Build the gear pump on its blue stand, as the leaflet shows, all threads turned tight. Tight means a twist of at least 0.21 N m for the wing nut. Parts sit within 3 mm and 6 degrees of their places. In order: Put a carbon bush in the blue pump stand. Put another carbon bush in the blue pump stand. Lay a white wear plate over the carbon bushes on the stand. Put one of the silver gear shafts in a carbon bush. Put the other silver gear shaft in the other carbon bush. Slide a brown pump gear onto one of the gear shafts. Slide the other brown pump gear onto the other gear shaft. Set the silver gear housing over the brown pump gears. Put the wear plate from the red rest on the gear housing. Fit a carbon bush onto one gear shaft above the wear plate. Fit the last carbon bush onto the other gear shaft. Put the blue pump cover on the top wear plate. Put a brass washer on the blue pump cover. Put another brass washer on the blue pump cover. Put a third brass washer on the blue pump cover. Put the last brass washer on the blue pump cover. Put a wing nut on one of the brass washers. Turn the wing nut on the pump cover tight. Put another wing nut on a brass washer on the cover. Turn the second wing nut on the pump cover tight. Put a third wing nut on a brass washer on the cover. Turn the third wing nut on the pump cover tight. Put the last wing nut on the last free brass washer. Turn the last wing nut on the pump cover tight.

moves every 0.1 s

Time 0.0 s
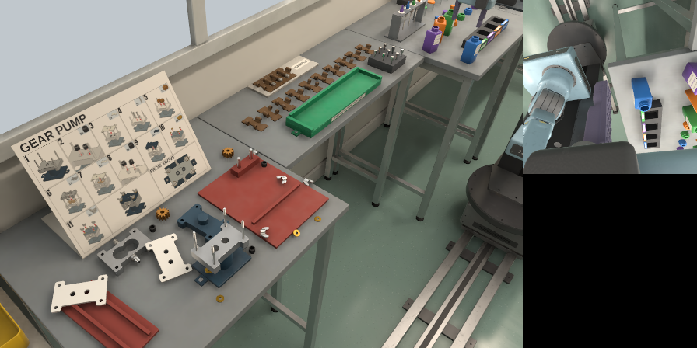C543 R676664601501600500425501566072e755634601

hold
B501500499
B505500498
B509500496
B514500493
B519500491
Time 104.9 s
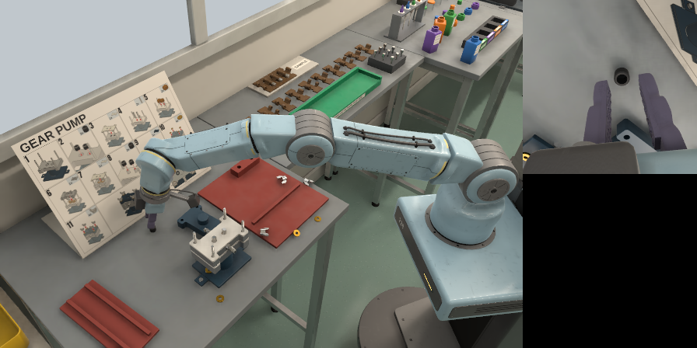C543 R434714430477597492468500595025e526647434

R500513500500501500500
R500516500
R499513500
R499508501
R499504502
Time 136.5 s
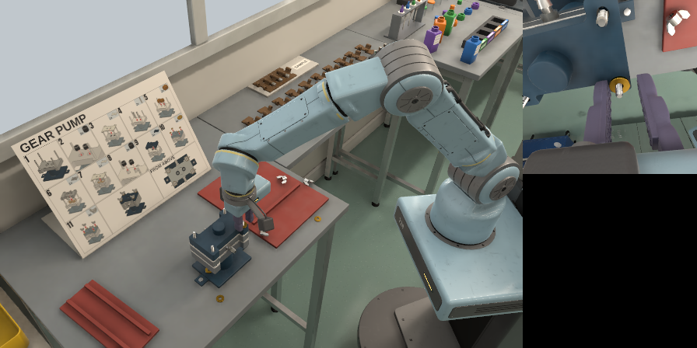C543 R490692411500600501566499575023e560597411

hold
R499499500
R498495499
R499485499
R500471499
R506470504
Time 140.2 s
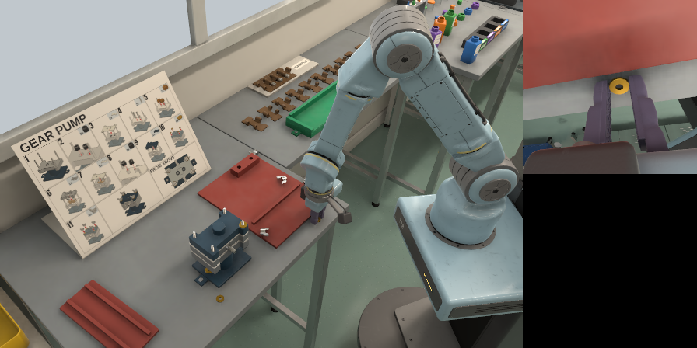C543 R536720441501600500566499575016e561592431

hold
hold
R498491499
R493481497
R481475492
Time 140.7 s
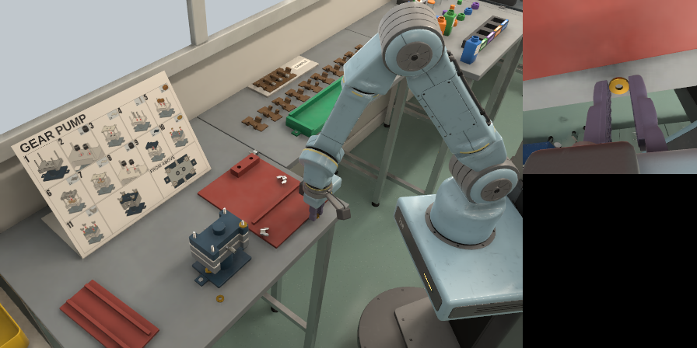C543 R534715440501600500566499575016e564590429

R469473488
R462473486
R461474485
R460476485
R459475484
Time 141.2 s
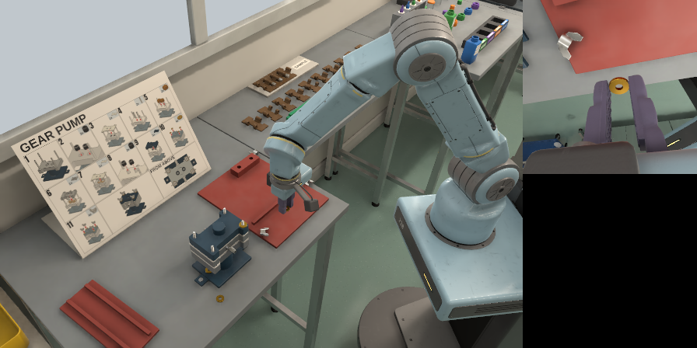C543 R513701432501600501566499575016e567589421

R459475484
R459475485
R460476485
R460475484
R460476484
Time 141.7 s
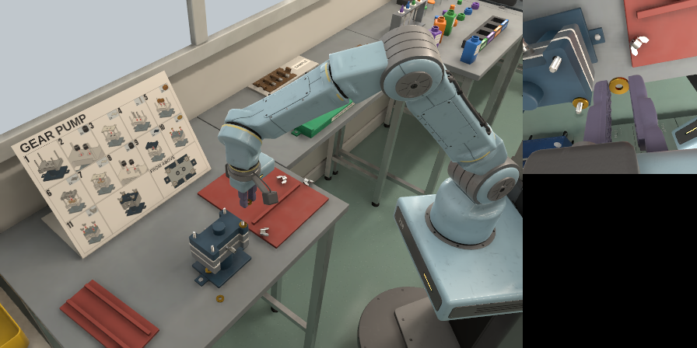C543 R490687424501600501566499575016e561594417

R463479486
R472490489
R482502493
R491505497
hold
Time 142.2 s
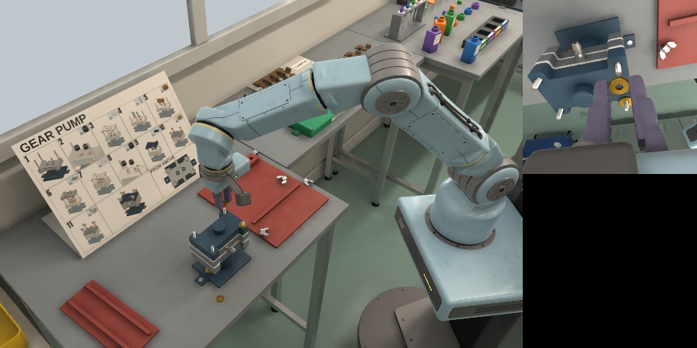C543 R479684420501600501566499575016e554601415

hold
hold
hold
R500505500
R500510500500500501500
R500510500
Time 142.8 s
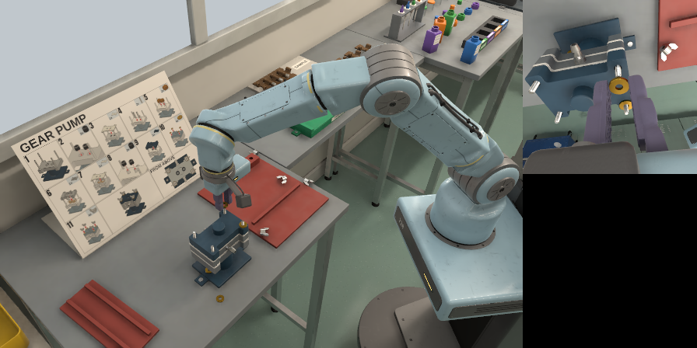C543 R479686420500600501566499575016e554601415

R500506500
R500504500
R500505500
R500507500
R500509500
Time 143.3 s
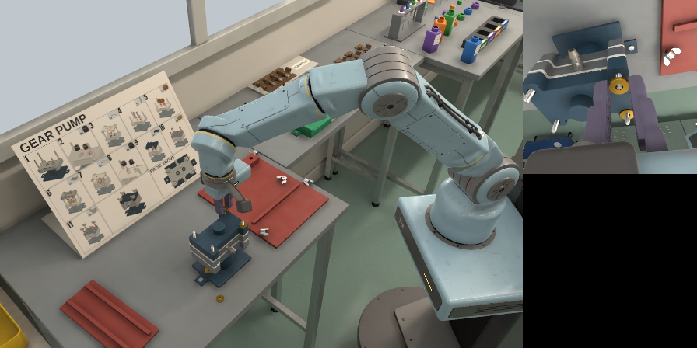C543 R479689420500600501566500575016e553602415

R500508500
R500505500
hold
hold
R500501500500500500510
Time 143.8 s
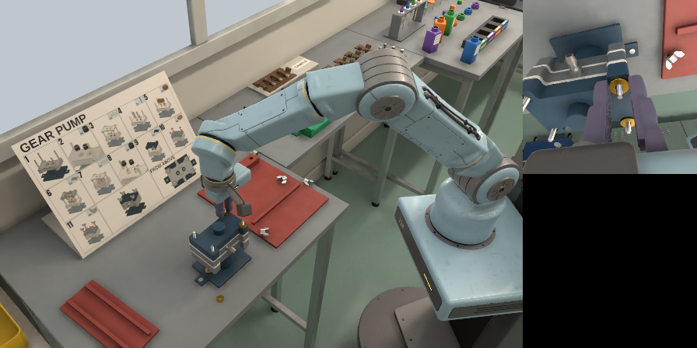C543 R479692420500600501566500575016e552603415

R500501500500500500507
hold
hold
R500500500
R500496499
R499490497
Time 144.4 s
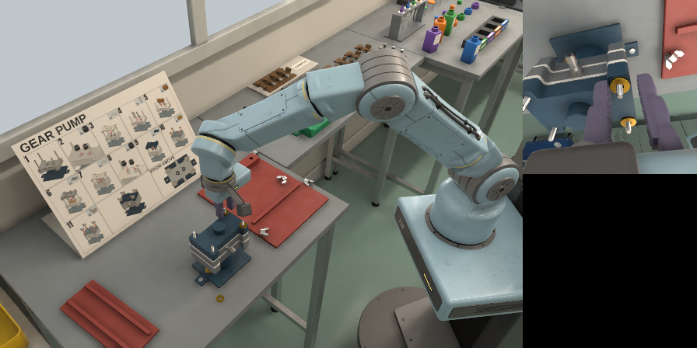C543 R479691420500600501566499575023e552603415

R498478488501500501500
R498470478502500502503
R499472464503500503500
R499481455504500504500
R499493448504500505500
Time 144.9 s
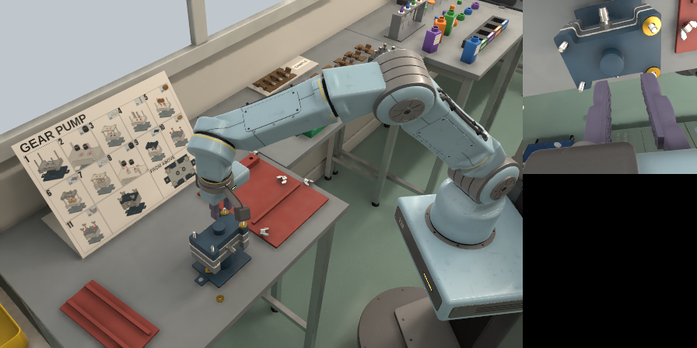C543 R478679405496600505566499575026e558600407

R498504449504500505500
R498519456504500505500
R499533463503500504500
R499544476502500502500
R499550487501500501500
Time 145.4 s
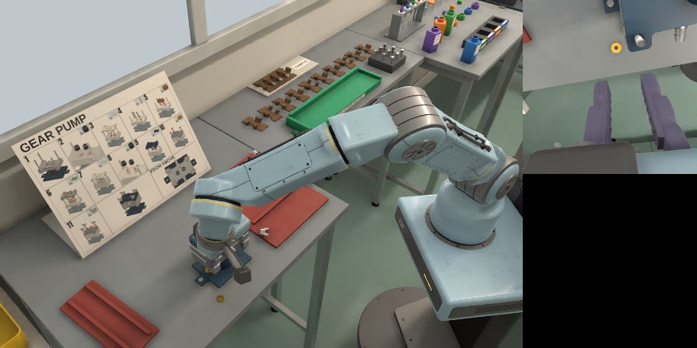C543 R477691384488599512566499575026e557609392

R500553494
R501549498
R500540500
R500527500
R500513500
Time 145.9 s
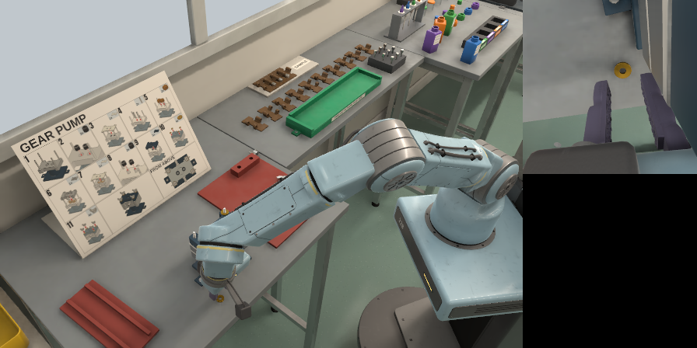C543 R477715382488599512566499575026e551620388

R500504500
hold
hold
R500507501500499500500
R499513502
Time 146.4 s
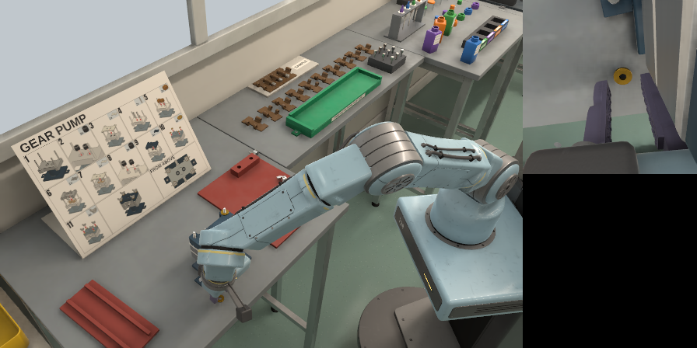C543 R477718383488599512565499576026e550621388

R499512502
R499506501
R500502501
R500501501
R500500501500500500474
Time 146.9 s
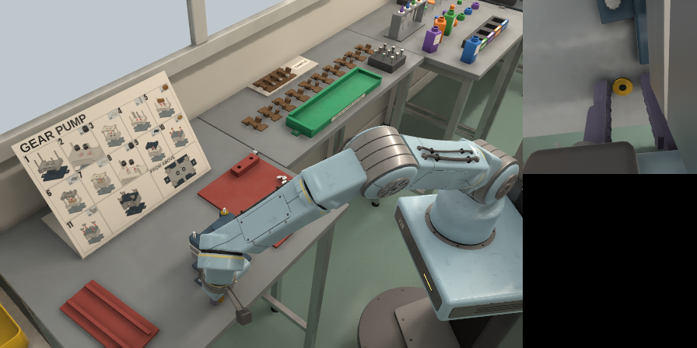C543 R477720383488599512565499576026e549623388

R500500500
hold
hold
hold
hold
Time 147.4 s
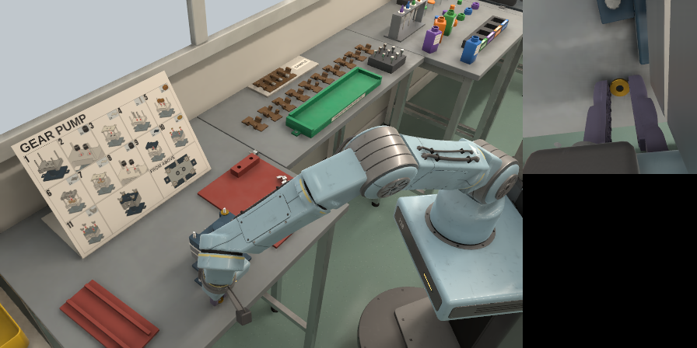C543 R477720383488599512565499576016e549623388

hold
hold
R500490500
R500478500
R501463500
R500454500
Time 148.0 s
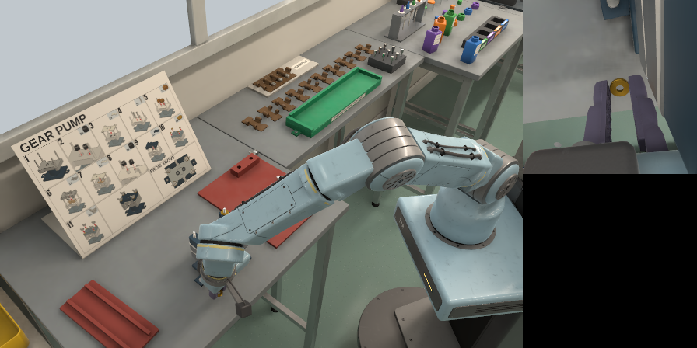C543 R477712383488599512565499576016e552618389

R499449501500499500500
R498450503500498500500
R495450508500497500500
R491452513500495500500
R485461522500492500500
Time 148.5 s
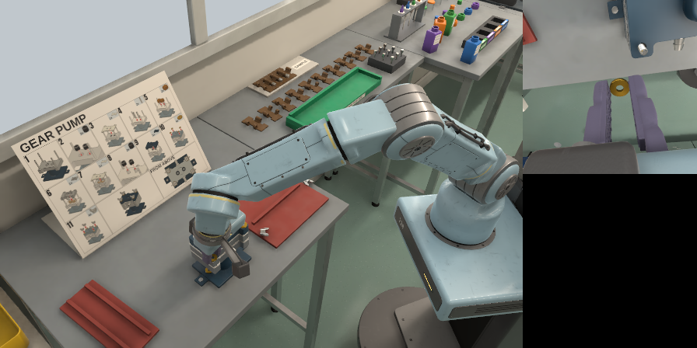C543 R475684386487599511561499579016e557606395

R480471530500489500500
R477489536500488500500
R478508534500488500500
R484519522500492500500
R494519509500496500500
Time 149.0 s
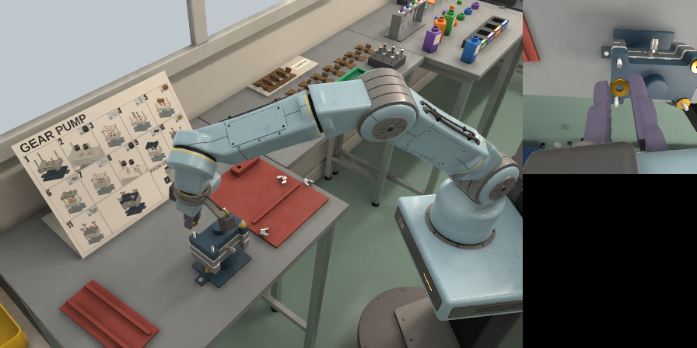C543 R464681403486599508545499589016e550608407

R499512501
R500504500
hold
hold
R500506500
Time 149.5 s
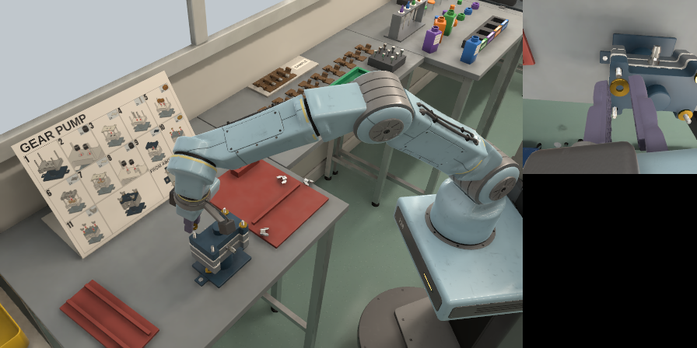C543 R464684403486599508543499590016e550609407

R499511500500500501500
R499510500
R500505500
R500504500
R500505500
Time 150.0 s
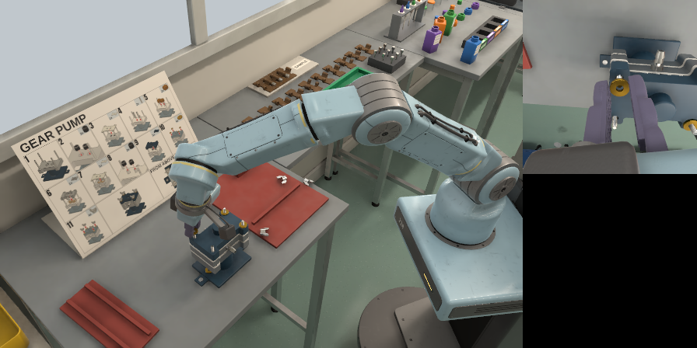C543 R464688403485598508543499590016e549610406

R500507500
R500509500
R500508500
R500505500
R500502500
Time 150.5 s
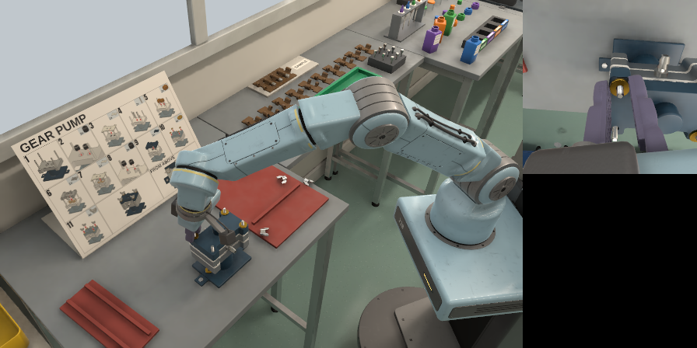C543 R464691403485598508543499590016e548611406

hold
hold
R500500500500500500510
R500500500500500500507
hold
R500500500
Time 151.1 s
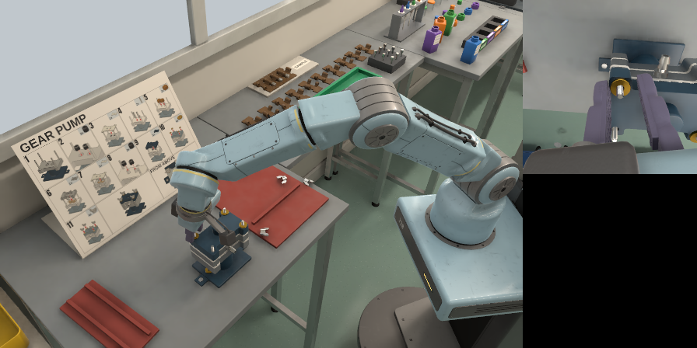C543 R464692403485598508543499590023e548611406

R500499499
R499497498
R499491498
R500484500
R500481500
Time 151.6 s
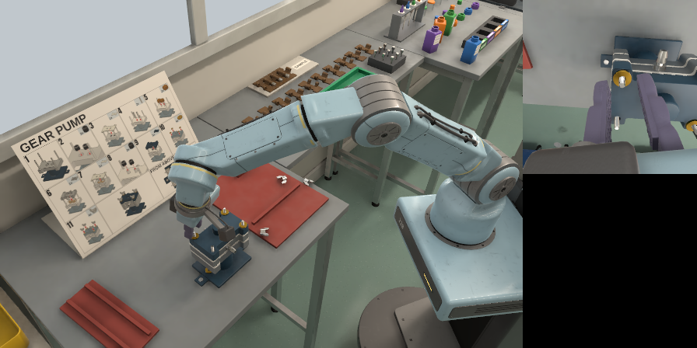C543 R464686403485598508543499590023e549610406

R500483500
R500489500502488499513
R500495500506466497500
R500499501508451496500
R499500500509446496500
